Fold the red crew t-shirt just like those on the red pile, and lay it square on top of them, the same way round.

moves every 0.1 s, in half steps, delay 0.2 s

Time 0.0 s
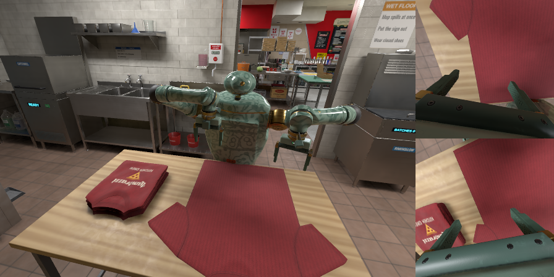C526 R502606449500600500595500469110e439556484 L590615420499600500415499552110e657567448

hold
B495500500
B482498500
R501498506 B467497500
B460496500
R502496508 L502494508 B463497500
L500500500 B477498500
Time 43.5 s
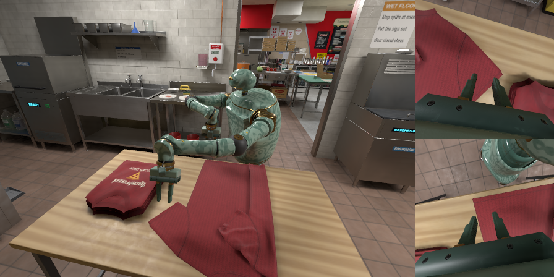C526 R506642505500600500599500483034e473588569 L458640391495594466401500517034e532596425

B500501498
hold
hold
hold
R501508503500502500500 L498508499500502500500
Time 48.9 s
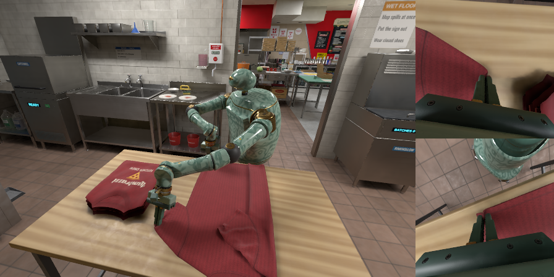C526 R505670506500600500594500465006e474606570 L450667386483591463409500540004e527609430

R506504499 L505504496
R503504499500500500490 L504504498
R503502499
hold
hold
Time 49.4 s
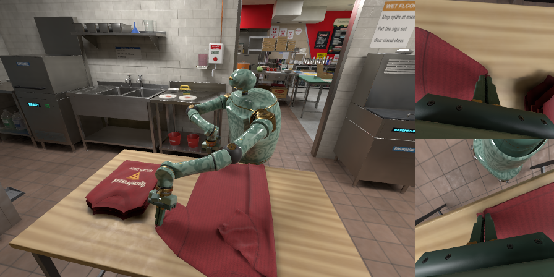C526 R506670505500600500594500465005e474606569 L451667385483591463409499540003e529609429

hold
L506488499500498500500
R503500499499500502500 L507472500502496501500
R506496499501500503500 L509454497504496505500
R506494499501500506500 L514446497504496505500
R506492499501500506500 L521440497505496506500e533472469
R504490501501500506500 L526438498505494506500e539470468
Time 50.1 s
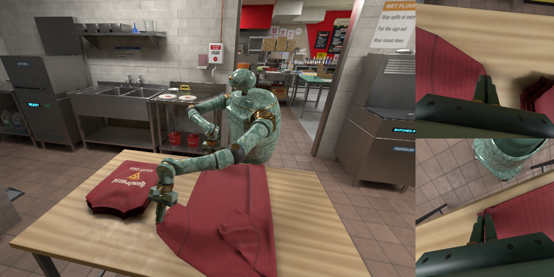C526 R507669505498600500593502464005e475605569 L453661385482591464408497538003e531607426

R504490501501500506500e502478489 L532436495507494507500
R504490501501500506500e503476488 L536438493507494507500
R506490499501500506500e505478486 L544440492508492510500
R507490500501500506500 L549442492509490511500
R507490500503500507500 L557448491509488511500
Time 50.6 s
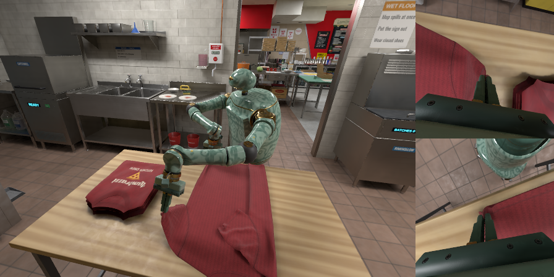C526 R508667505493600501593507464005e475601566 L460645384478592468406489533003e542600418

R504488501503500507500 L563452490510488510500
R504490501501500506500 L563460490509490508500
R504492501499500504500 L560466490509492508500
R503494499499500504500 L554474491507494507500
R503494499 L546478490505494506500
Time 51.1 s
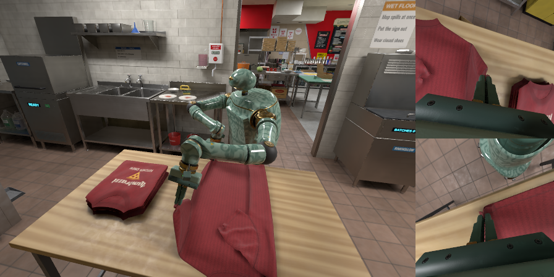C526 R509664505488599502593512464005e477597563 L475633381472592473405478523003e559596411

R502496501502498501500 L528488495
hold
hold
hold
hold
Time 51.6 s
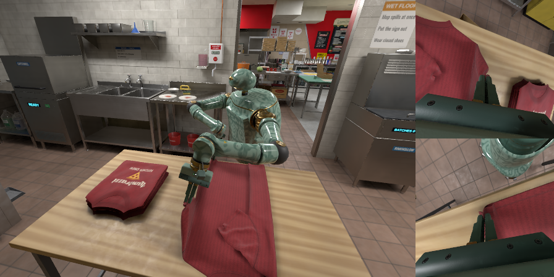C526 R509663505487599503593513465005e477596562 L483629380470592475405474520003e569595409

hold
R502500501
R503500502
hold
hold
hold
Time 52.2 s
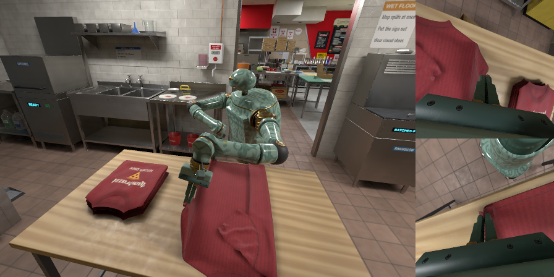C526 R510664505487599503593513465005e477596562 L483630380470592475405474520003e569595409

hold
B497502500
B489506500
B478512500
B469517500
B463520500
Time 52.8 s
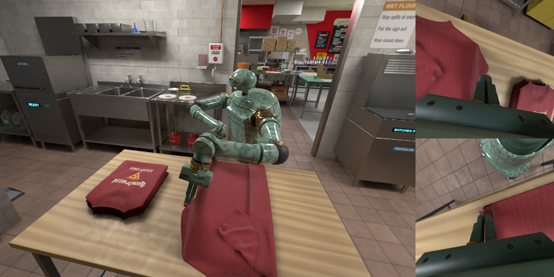C526 R511664505487599503593513465005e479596561 L484630379470592475405475520003e571595408

B463520500
L499498502 B468517500
B477512500
B489506500
hold
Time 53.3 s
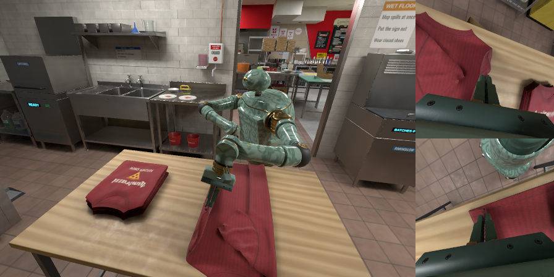C526 R531663500487599503593514465005e498596558 L505629375470592475405474520003e590595404

hold
hold
hold
hold
hold
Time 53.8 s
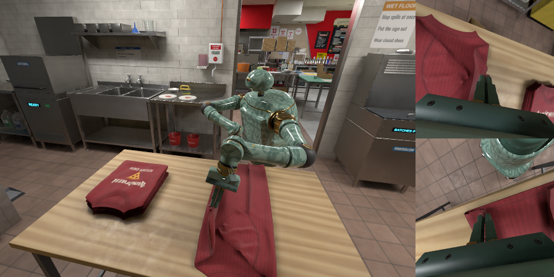C526 R534664500487599503593513465005e501596557 L507629375470592475405474520003e593595404

hold
hold
hold
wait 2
R502500501501500503500 L517504497502500504500
R502500501502502504500 L533510494503500509500
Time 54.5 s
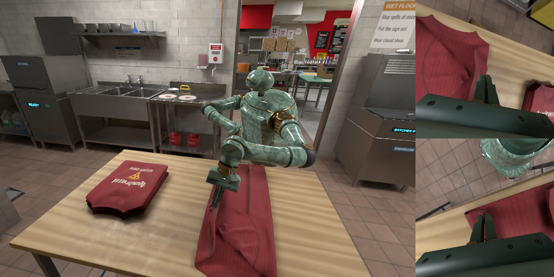C526 R534664500487599503593513465005e501596557 L507629375470592475405474520003e593595404

R503500499504502505500 L548516489505498513500
R503500499504502508500 L556522490507498515500
R502502501505502511500 L558528489508498517500
R503502499505504511500 L559534487508498520500
R503502499506504509500 L558538489510498521500
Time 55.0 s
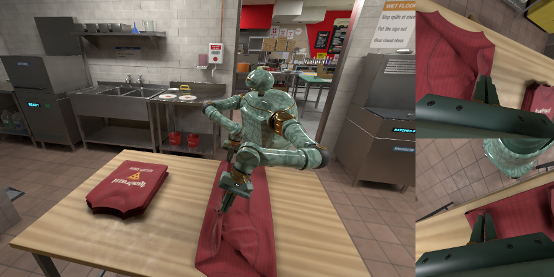C526 R534664500482598506592518464005e503595555 L517634372461590478408465517003e606595403

R503502499506504509500 L554542491510500521500
R502502501505504511500 L548546494508500520500
R502502501507504512500 L542548495509500518500
R503502499507502512500 L535550495508502517500
R504502501506502509500 L531550494508502517500
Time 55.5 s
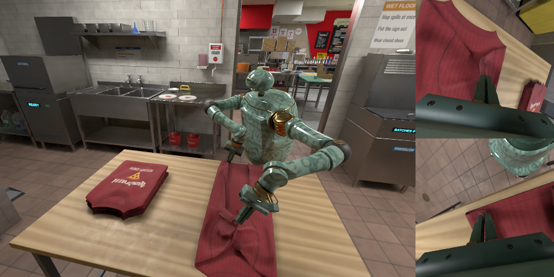C526 R535665500474596511588528462005e507593549 L531645370446583484416447513003e626591406

R503502499504504508500 L526548498507502515500
R502502501504504508500 L520542499505500513500
R502502501504502508500 L514538500505500511500
L510530500503500509500
R502500501501500503500 L504518501
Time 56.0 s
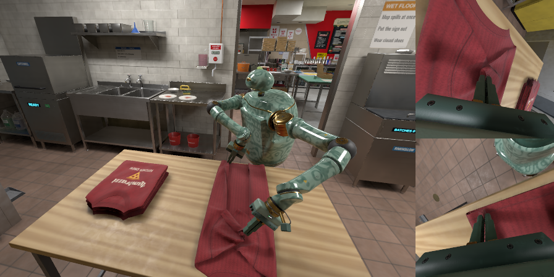C526 R535665500467593517585537462005e511591544 L537657368435575489424436509002e632590408

hold
hold
hold
R500496500499500494510 L502498501501500498507
R500494500500500490515 L504498501501500498514
R500494500499500487500 L504498501499500497500
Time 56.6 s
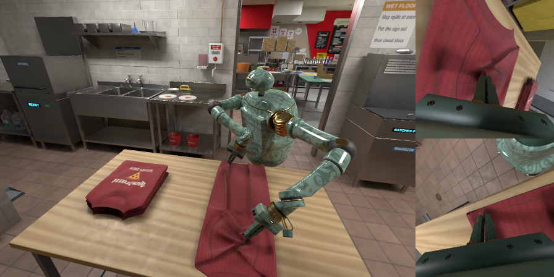C526 R536666500465592517584539462005e512591543 L538661368433573490426433509002e632590408

R500496500496502488510 L504498501499500497509
R502496501496500488500 L504496501499500497500
R499498502496500488505 L504494501499502494509
R500500500497500486500 L504490501501504488500
R498502499499500484505 L503484499500506483509
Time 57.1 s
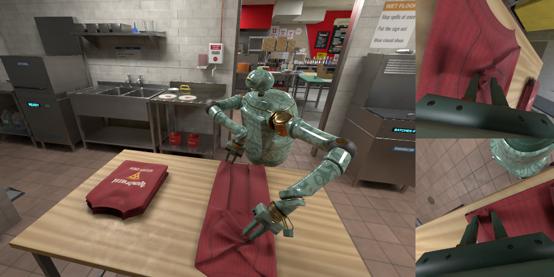C526 R536664499475596516587529461030e508592547 L539661368434575490425435509025e632590408

R497504498497500483500 L504474498500508478500
R495508497495500482504 L506464499500510478509
R497510498495500482500e486530524 L504464501500510478500
R497508498497500483500e488528521 L502470501501508477509
R501504498497502486500 L497482501500510476500
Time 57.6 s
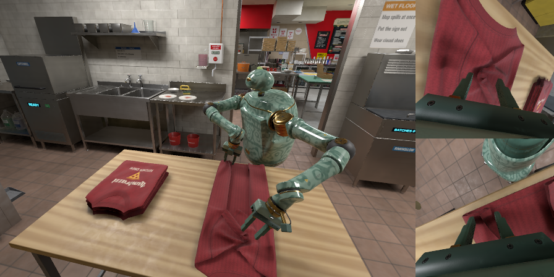C526 R535666499489599513591515460044e504596552 L540655368446584494416447514052e630590408

R507502497501502488495 L488492504499512477509
R518500495501502491500 L471498507500512478500
R530502491503502492497 L455500513501512477509
R538502490503502492500 L442502518500512476500
R542500492503502492500 L433500520499512477509
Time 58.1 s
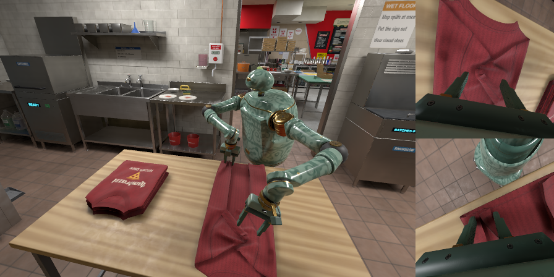C526 R536667498501599512591504459039e503601555 L538651369463593498409464523070e621593405

R542500492503504492500 L430500520499514477500e395518498
R542500492502504494494 L430500520499514477510e390508505
R539500493502504494500 L440502517500512478500
R539498493501502496496 L454502514500512478500
R536498493502504497500 L469504510500510483500
